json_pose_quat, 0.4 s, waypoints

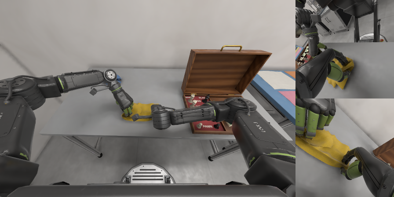R 403 -38 13, 6 -1 -100, 100 -1 6, 14, tips 16 36 121, 23 65 124, 6 65 123, -10 40 63, -21 39 57. L 429 135 34, 0 0 -100, 71 70 0, 24, tips 15 -28 124, 24 -67 125, 6 -67 125, -10 -41 65, -21 -39 59. Base. Head 0 49. Camera 101 1 531, 66 0 -75, 0 -100 0
{"right": {"position": [0.403, -0.038, 0.013], "rotation": [0.024, 0.712, 0.702, 0.020], "gripper": 0.014, "thumb": [0.016, 0.036, 0.121], "index": [0.023, 0.065, 0.124], "middle": [0.006, 0.065, 0.123], "ring": [-0.010, 0.040, 0.063], "little": [-0.021, 0.039, 0.057]}, "left": {"position": [0.429, 0.135, 0.034], "rotation": [0.001, 0.386, 0.922, 0.001], "gripper": 0.024, "thumb": [0.015, -0.028, 0.124], "index": [0.024, -0.067, 0.125], "middle": [0.006, -0.067, 0.125], "ring": [-0.010, -0.041, 0.065], "little": [-0.021, -0.039, 0.059]}, "base": [0.000, 0.000, 0.000], "head": [-0.001, 0.850]}

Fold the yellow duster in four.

{"right": {"rotation": [0.025, 0.711, 0.702, 0.022], "gripper": 0.037, "thumb": [0.015, 0.020, 0.124], "index": [0.024, 0.073, 0.126], "middle": [0.006, 0.071, 0.125], "ring": [-0.010, 0.040, 0.065], "little": [-0.021, 0.039, 0.059]}, "left": {"gripper": 0.028, "thumb": [0.015, -0.025, 0.124], "index": [0.024, -0.068, 0.125], "middle": [0.006, -0.069, 0.126]}}
